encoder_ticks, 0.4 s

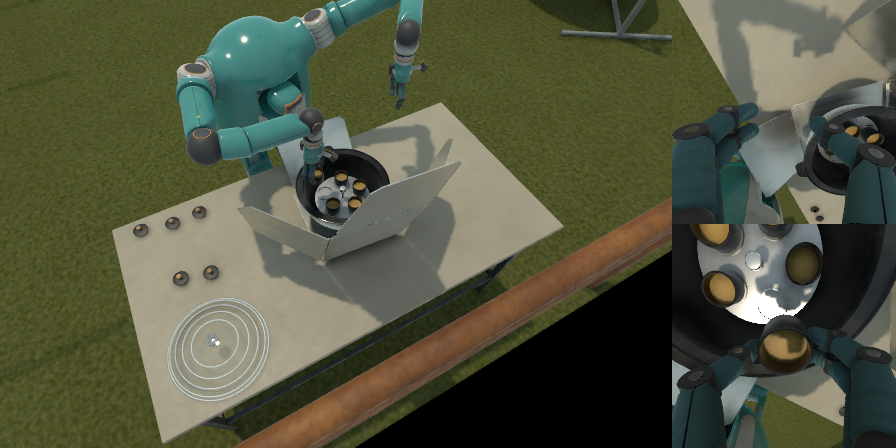R joints 103 47 -81 111 -84 82 -32, 399 -52 217, 0 1 -100, 45 -89 -1, 43, tips 0 -30 145, 12 30 146, -12 30 146. L joints 113 93 -86 117 -69 90 12, 386 313 332, 0 1 -100, 82 -58 -1, 51, tips 0 35 146, 12 -33 147, -12 -34 147. Torso joints 468. Base. Camera 1067 -485 1185, -41 32 -85, 62 79 0
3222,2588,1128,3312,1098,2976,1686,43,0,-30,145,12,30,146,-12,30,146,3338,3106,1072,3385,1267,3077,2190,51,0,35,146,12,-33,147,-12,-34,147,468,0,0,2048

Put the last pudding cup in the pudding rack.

3158,2497,1081,3239,1005,2920,1663,29,0,-17,142,12,19,144,-12,19,144,3338,3106,1073,3385,1268,3077,2190,52,0,35,146,12,-34,147,-12,-34,147,468,0,0,2048
